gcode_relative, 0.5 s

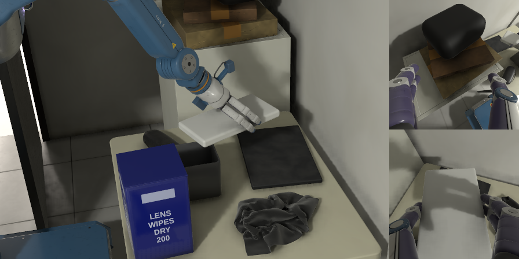R 651 -308 156, 61 23 -76, 36 -93 1, 106, tips 0 -67 146, 12 57 147, -12 57 147. L 581 207 405, 62 -29 -73, -51 -85 -9, 126, tips 0 75 145, 12 -74 147, -12 -74 147. Camera 344 -1616 924, 13 85 -51, 98 -19 -7

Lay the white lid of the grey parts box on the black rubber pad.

T1 G91 G1 X66.3 Y28.9 Z-9.9 A-1.4 B-0.6 C18.0 S91.4
